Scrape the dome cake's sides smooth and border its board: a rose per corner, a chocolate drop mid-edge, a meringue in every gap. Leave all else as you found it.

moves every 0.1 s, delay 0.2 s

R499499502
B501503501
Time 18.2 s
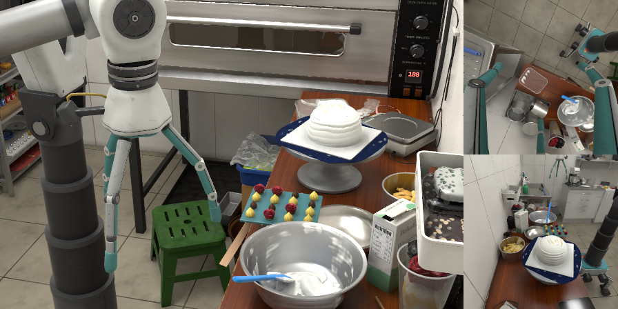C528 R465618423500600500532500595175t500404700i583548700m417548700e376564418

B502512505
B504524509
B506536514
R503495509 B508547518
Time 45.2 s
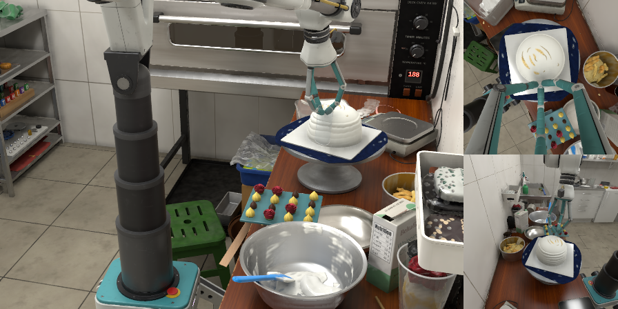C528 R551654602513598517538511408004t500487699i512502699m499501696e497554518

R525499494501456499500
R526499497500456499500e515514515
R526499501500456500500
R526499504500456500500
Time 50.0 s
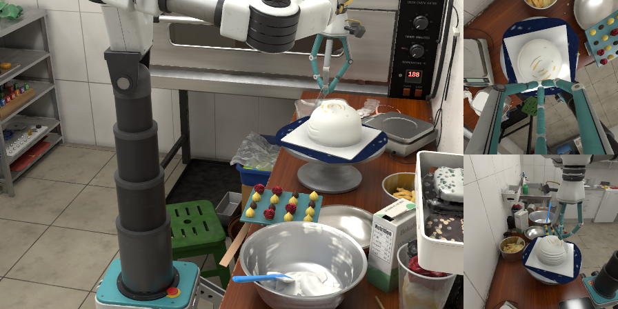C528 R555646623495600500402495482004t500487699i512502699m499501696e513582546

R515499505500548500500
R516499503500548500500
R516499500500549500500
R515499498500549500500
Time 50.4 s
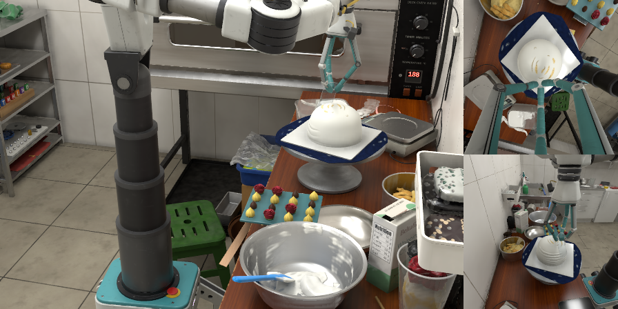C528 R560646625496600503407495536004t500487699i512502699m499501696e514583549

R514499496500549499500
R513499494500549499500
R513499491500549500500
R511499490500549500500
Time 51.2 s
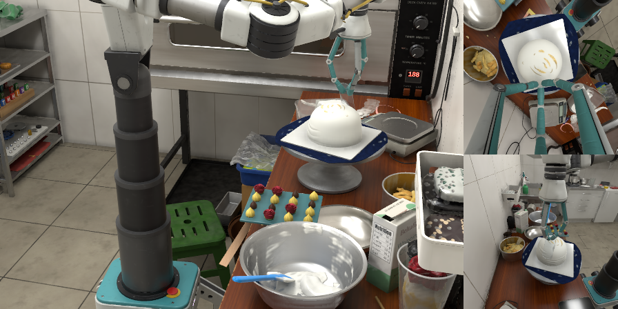C528 R569647621501600505491495599004t500487699i512502699m499501696e513585549

R502499487500542500500
R500499490500532500500
R498499494500523500500
R498499496500518500500
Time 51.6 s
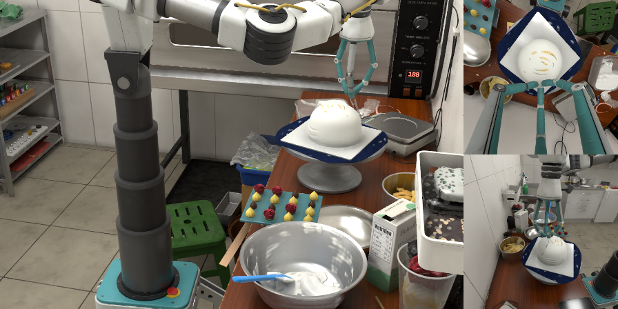C528 R571646616503600504541495591004t500487699i512502699m499501696e512587546

R498498497499516500500
R499498499499514499500e495527509
R499498498499515500500e489554524
R497500496500517500500e484571535
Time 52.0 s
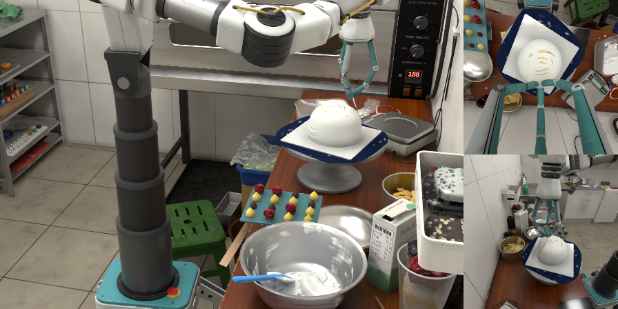C528 R571646614504600503560495580004t500487699i512502699m499501696e511588545

R497501493500517501500e484559534
R497501494500513500500e489536522
Re495516511
hold
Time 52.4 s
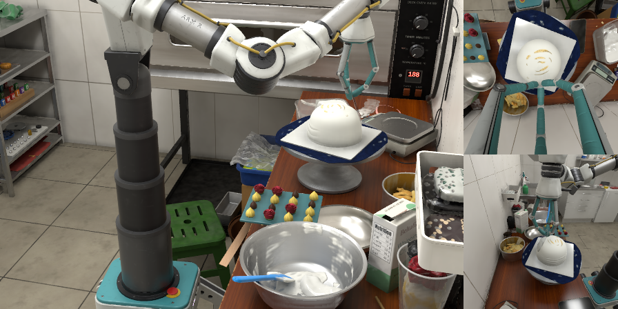C528 R571646612504600503573495568004t500487699i512502699m499501696e507606553

R499499501499500500500
hold
hold
R504504498501504505500
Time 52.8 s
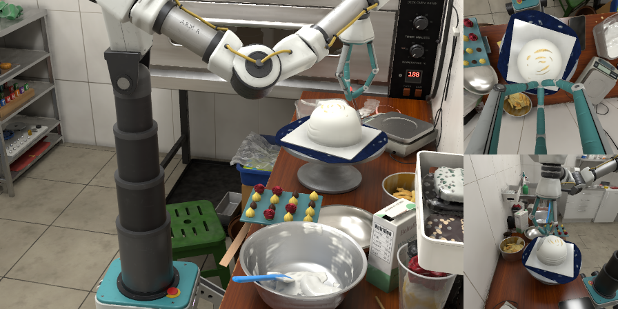C528 R571647611504600503576495565004t500487699i512502699m499501696e505611556

R511510494503509511500
R516517489505514517500
R518521487507515520500
R513518491506509517500e514477510
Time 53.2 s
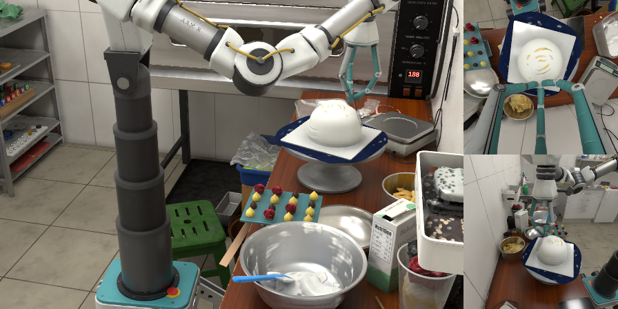C528 R572648610497600504579500561004t500487699i512502699m499501696e506610558

R508510499503499510500e512478508
R505503507501487503500
R505499515500477500500
R505498522500467499500e514474522
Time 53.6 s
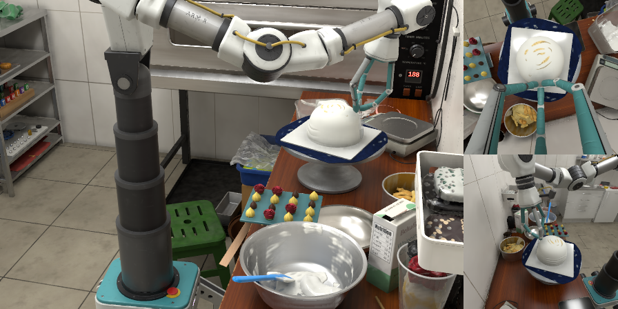C528 R576654608480597510583511555004t500487699i512502699m499501696e511603562

R504499527500459500500e515471529
R501499530500454500500e513470528
R497499530500452500500e511475528
R493498529500452499500
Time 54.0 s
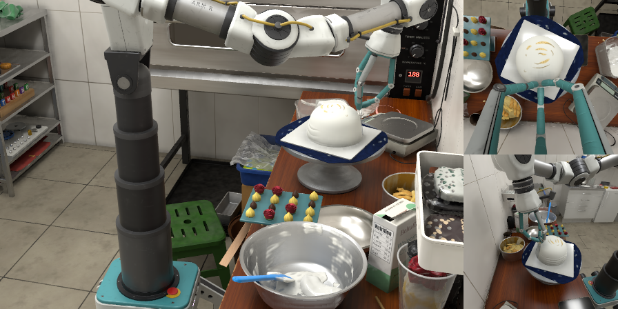C528 R577654614477597503557511582004t500487699i512502699m499501696e515596568

R490498529500451499500
R486498527500451499500e503492512
R482498526500451500500e504488506
R478499523500451500500e504484496
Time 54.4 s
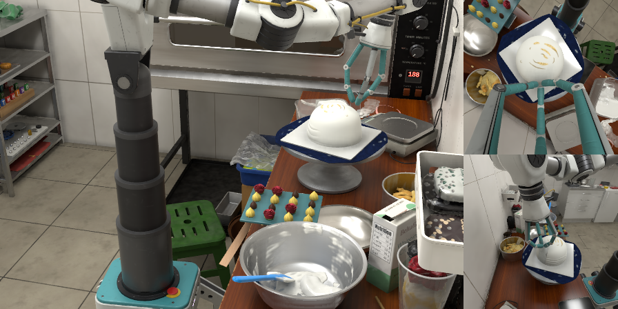C528 R576654623480598491506511599004t500487699i512502699m499501696e517590576

R475499520500451501500e503485492
R473500516500451501500e502485487
R471500512500452501500e501488483
R470500508500452501500
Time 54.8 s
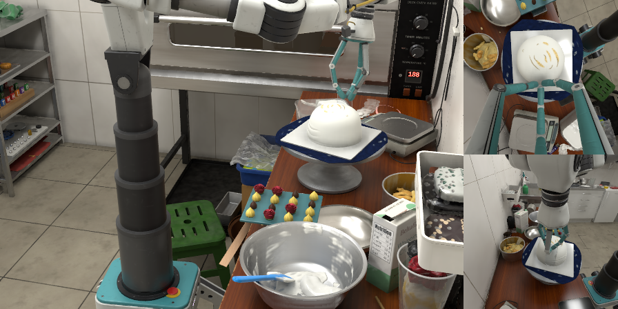C528 R570654629489598481452511587004t500487699i512502699m499501696e519585576

R469499504500452501500
R468499501500451501500
R469499497500451500500
R470499492500451500500
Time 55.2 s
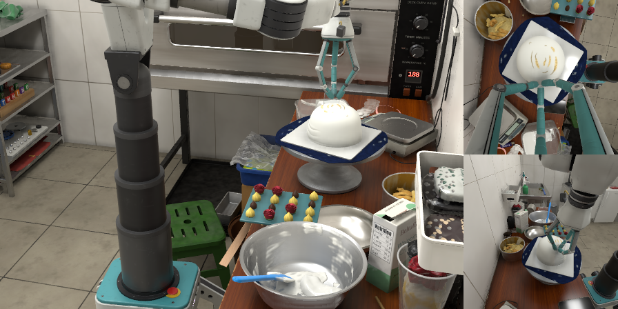C528 R561654631500597478413511548004t500487699i512502699m499501696e519582570

R472499488500452500500
R474499485500452501500
R476499482500452501500
R479499479499451501500
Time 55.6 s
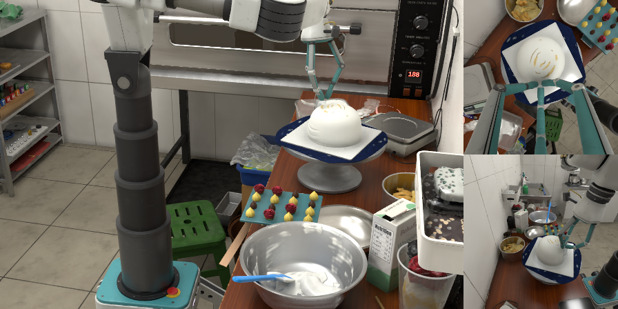C528 R552654629513597481401512495004t500487699i512502699m499501696e517581559

R482499476499451501500
R486499474500451500500e478497451
R490499473500451500500e474501449
R494499472500451500500
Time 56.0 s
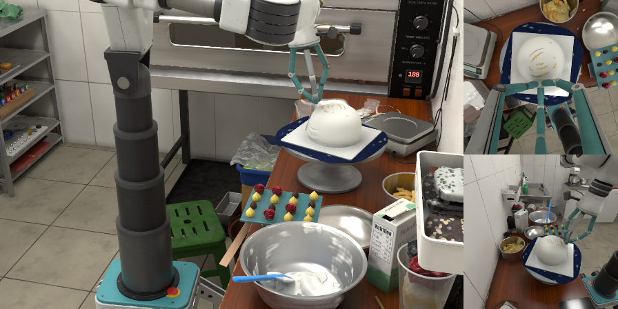C528 R547654622520597490418511443004t500487699i512502699m499501696e513578545

R498499471499451500500
R503499472499451500500
R506499472500451500500
R511499474500451500500
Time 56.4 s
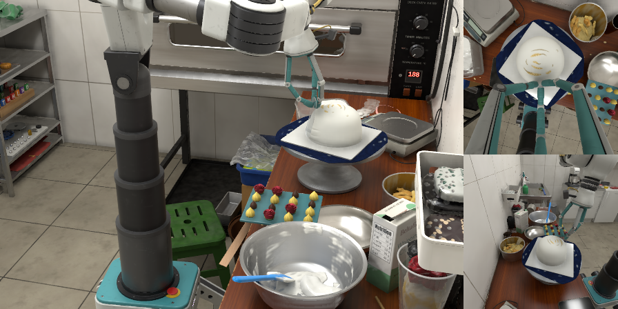C528 R545654613523597502461511409004t500487699i512502699m499501696e505578528

R514499475500451500500
R509497473500458500500
R499495470500469500500
R484493467499485500500
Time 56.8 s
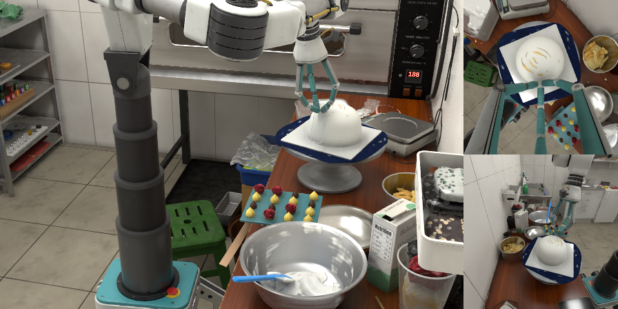C528 R548654605518597514514511402004t500487699i512502699m499501696e496576517

R472491468499499501500
R473492476498505501500
R482495487499505501500
hold
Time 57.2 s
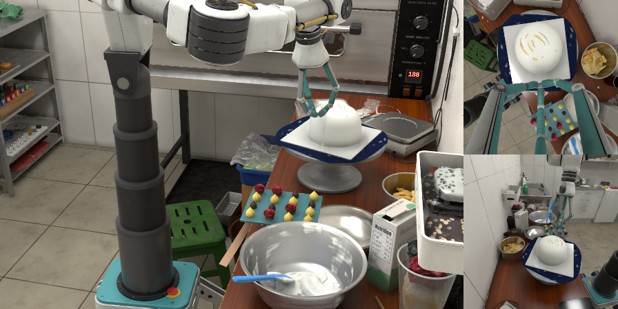C528 R544652594515598516531511405004t500487699i512502699m499501696e488575508

hold
hold
hold
R483499488499502500500
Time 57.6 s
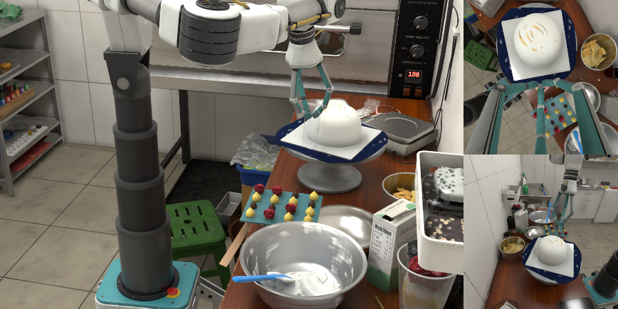C528 R541651591515598515528510404004t500487699i512502699m499501696e484575505

R468501477500504500500
R455508474503504498500
R450518482508502496500
R448531496513499492500e433509468
R448541508518496489500
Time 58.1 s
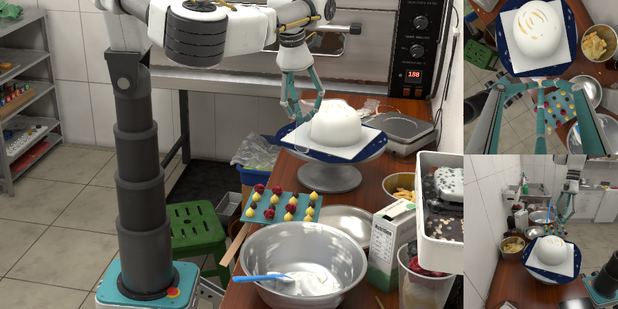C528 R534652586516598515525511404004t500487699i512502699m499501696e476574500

R451546516520495488500
R457548518519495487500
R473549518514496490500
R490549516
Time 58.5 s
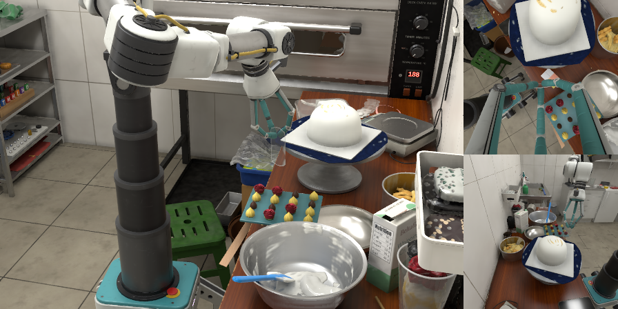C528 R518664587525591532529524407004t500487699i512502699m499501696e455578490

R504543513504499497500
R508537510
R503530503
R496526496e499505501
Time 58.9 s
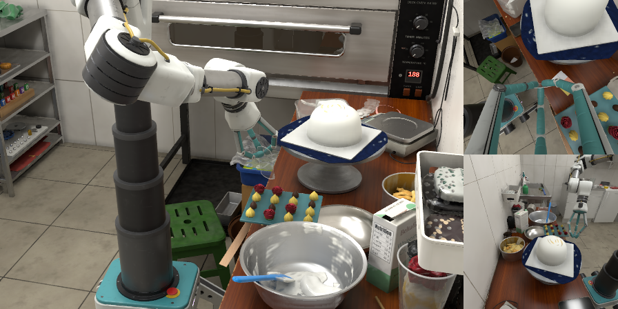C528 R513680592531584544535533412004t500487699i512502699m499501696e449585490

R491525490
R490527487
R490527488
R491526490
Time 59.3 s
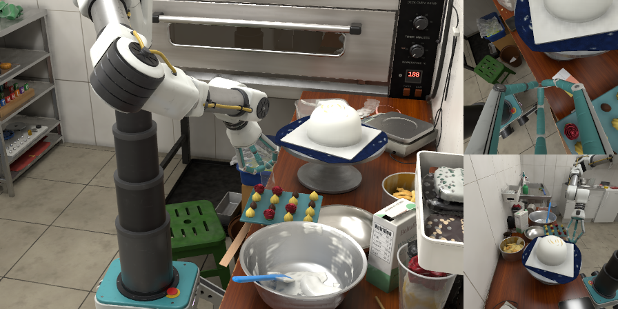C528 R513689592532584545535533412004t500487699i512502699m499501696e450589491

R493520494
R496515496
R497508499
hold
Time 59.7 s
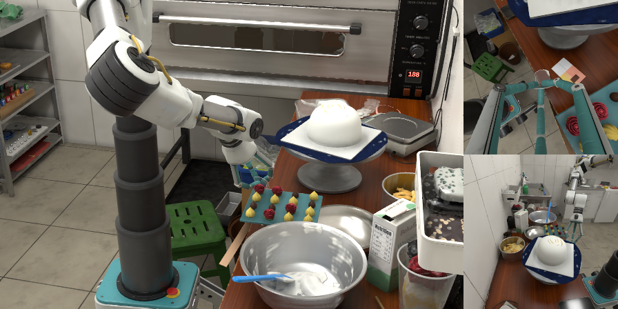C528 R510698588532584545535534412004t500487699i512502699m499501696e448590491

hold
hold
hold
R499500502t500501500i496502500m502498499
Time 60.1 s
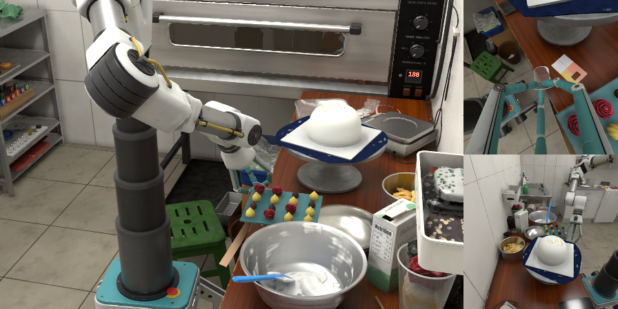C528 R510700587532584545535533412004t500487699i512502699m499501696e448591491

Ri499501500m501499500
R500502502499499500500t500499500i501500500m500500499
R500503502499498499500t500498500i502501500m501500499
R500506503498496498500t500497500i502502500m500500499
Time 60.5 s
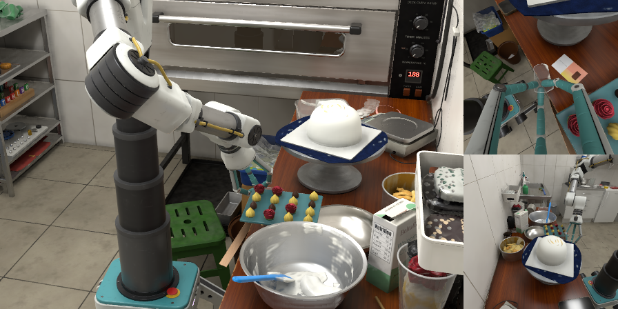C528 R510701587532584544535533412006t500487700i511502699m497502697e448591491

R500508504498496498500t500497500i503502500m500500499
R500510504498495497500t500493500i506505500m493504500
R501511504498494497500t500487500i510511501m484509502
R501511504498494497500t500483500i513513500m475513502
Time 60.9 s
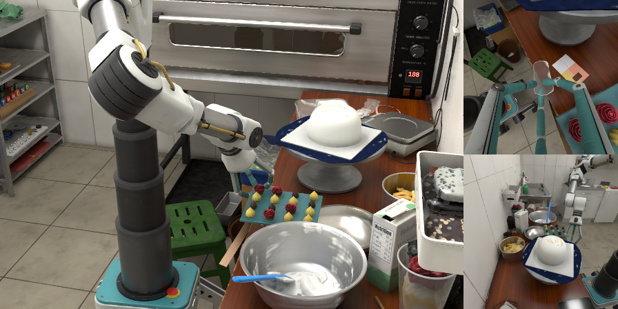C528 R510703588532584544539531413012t500484700i515502699m495504697e450592492

R500510504498495497500t500485500i512511500m480511502
R500507504498496498500t500493500m489506501
R499505503
R496502506
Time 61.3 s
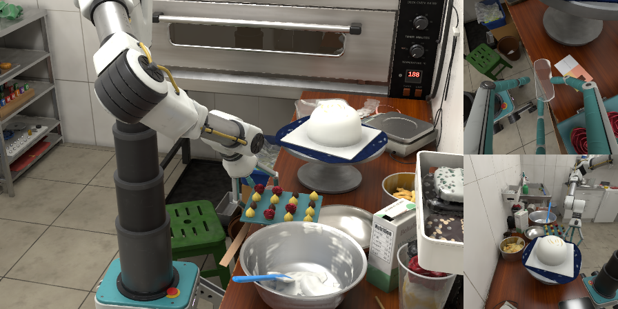C528 R511707589532584545545528415055t500465700i529516699m471517699e452594493

R493500509
R489499514
R487499516
R488499516
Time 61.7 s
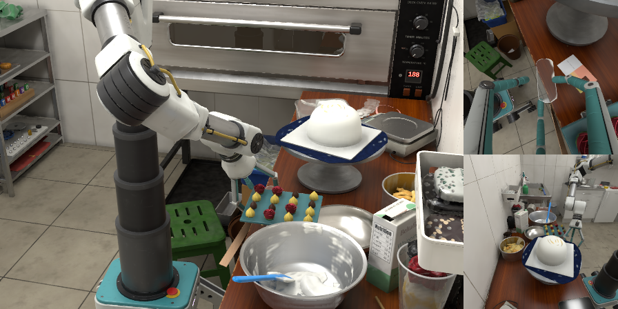C528 R510708590531584544546527416058t500465700i531518699m469518699e452596494

R490499513
R494499508
hold
hold
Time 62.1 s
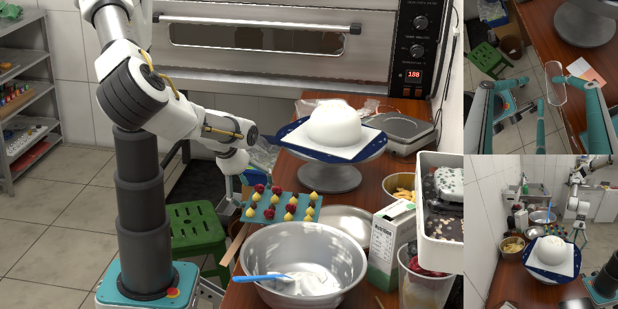C528 R506708594531584544546527416058t500465700i531518699m469518699e452598495

hold
R501494501
R504490501
R507489499
R509491497e503490497
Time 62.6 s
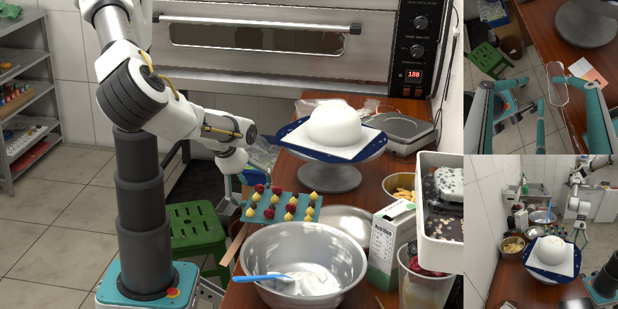C528 R506708595531584544546527416058t500465700i531518699m469518699e451599495

R510494496e505491498
R510496495e505491498
R509498495
R508499494
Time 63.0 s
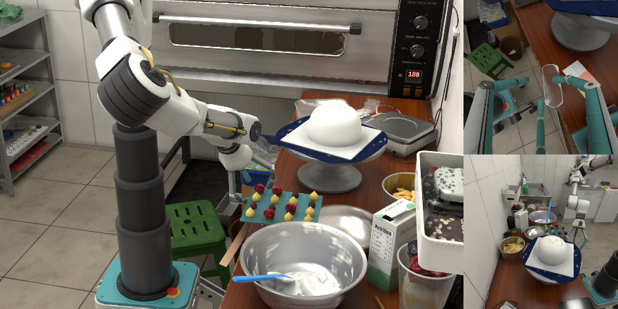C528 R509705594531584544546527416058t500465700i531518699m469518699e453596494

R506500495
R504499496
R502499499
hold
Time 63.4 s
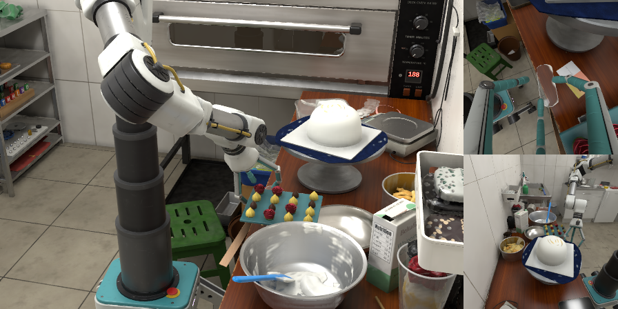C528 R512704592531584544546527416058t500465700i531518699m469518699e454595494

hold
hold
R496495503t500506500i496497500m505497500
R493491505t500511500i491495500m509495500
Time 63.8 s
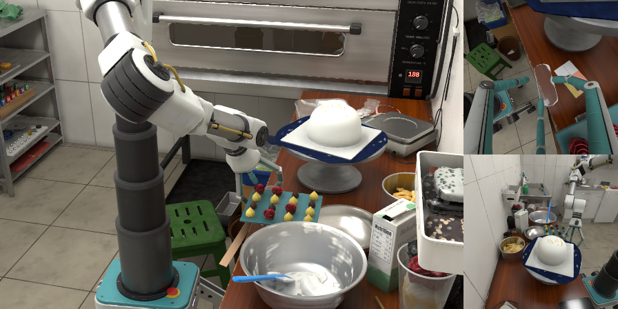C528 R513704591531584544546527416058t500465700i531518699m469518699e454594494

R491488506t500506500i495497500m505497500
R490485507t500511497i486492496m514492496
R492478504t500502500i499500500m501499500
R496469501499501501500t500504499i496498499m504498499
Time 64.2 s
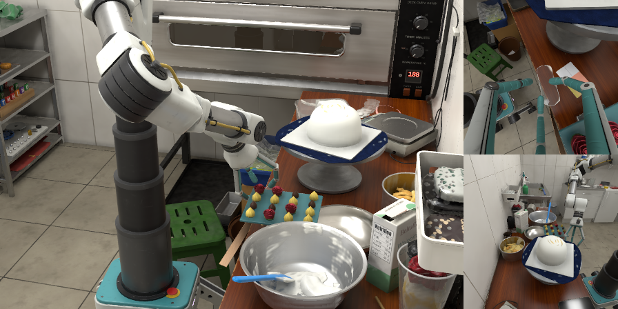C528 R511702592531584544546527416041t500473700i524514699m476514699e453594493

R502461494496503505500t500518495i479488493m521488493
R508458486493506509500t500500501i501500501m499501501
R513461476489511515500t500505499i493496499m507496499
R517466469486514518500t500488504i513508505m486508505
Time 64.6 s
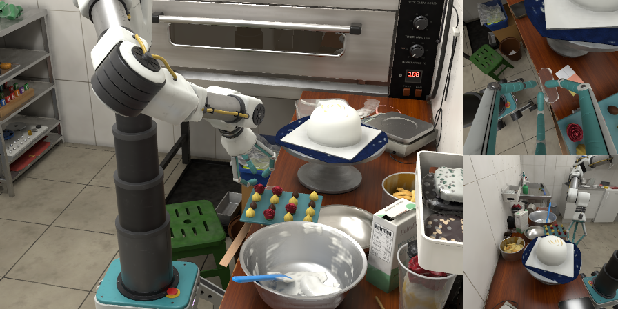C528 R510692591530586542544526414007t500488696i508505695m492504695e451590491

R519470464484517520500
R520473463482518520500t500493502e531485508
R518475465482517518500
R516479470484515515500
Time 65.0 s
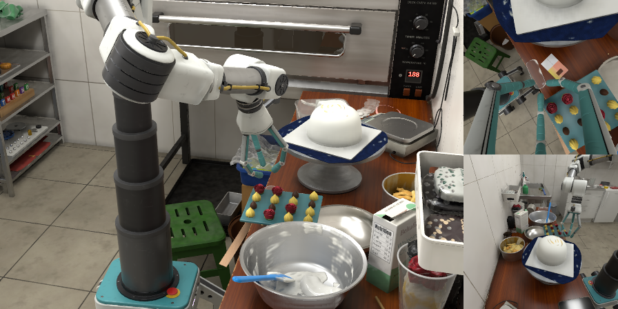C528 R515682579517595524525519405031t500477700i519511699m481511699e456585491

R512487476486512512500
R509496481489510509500
R506508488
R503518494496503503500
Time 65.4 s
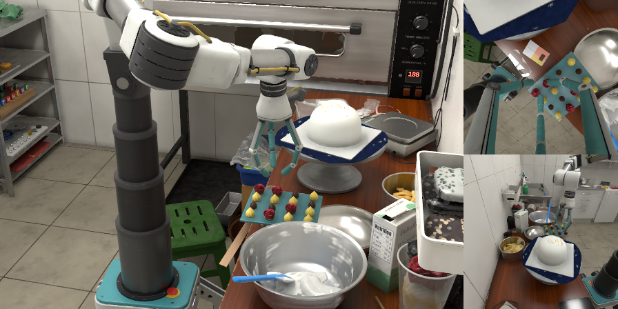C528 R520677568503600505507505400034t500476700i520512699m480512700e466581495

R500517498
R499510500499501500500
hold
hold
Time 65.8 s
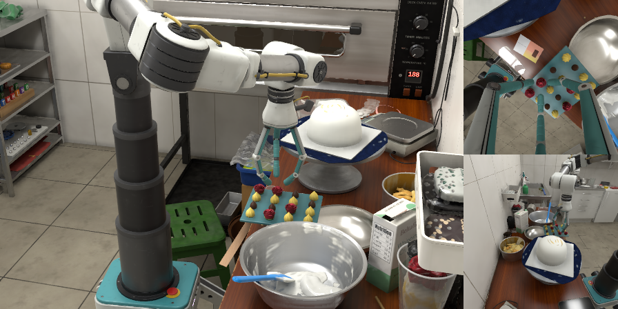C528 R521682565499600500502500400034t500476700i520512699m480512700e470583497

hold
R499504501
R499510502
R499515502
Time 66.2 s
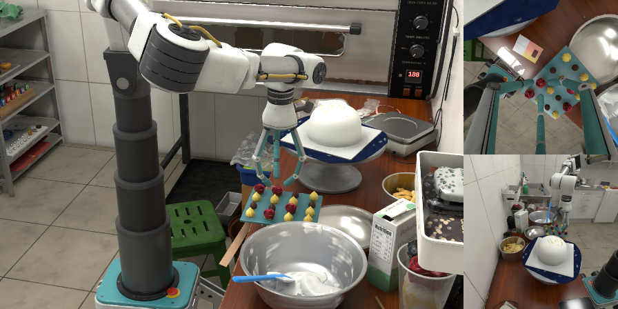C528 R521682565500600500502500400034t500476700i520512699m480512700e470583497

R499516501
R499512501
R499508501
hold
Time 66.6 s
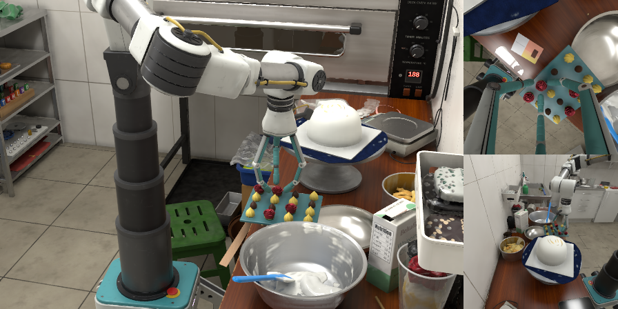C528 R521687565500600500502500400034t500476700i520512699m480512700e470585498

hold
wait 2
Rt500506500i496497500m504497500
hold
Rt500506500i496497500m504498500
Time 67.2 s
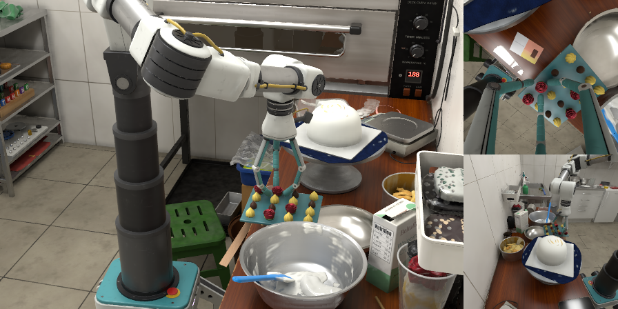C528 R521688565500600500502500400034t500476700i520512699m480512700e470586498

Rt500506500i496498500m505498500
Rt500506500i496498500m505498500
Rt500502499i497499499m502498499
Rt500503498i495496498m505496498
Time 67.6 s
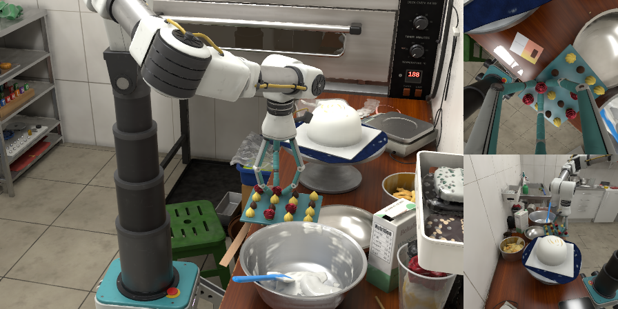C528 R521688565500600500502500400023t500483700i516509700m484509700e470586498

R499500501
Ri496497498m505498498
hold
R499498501
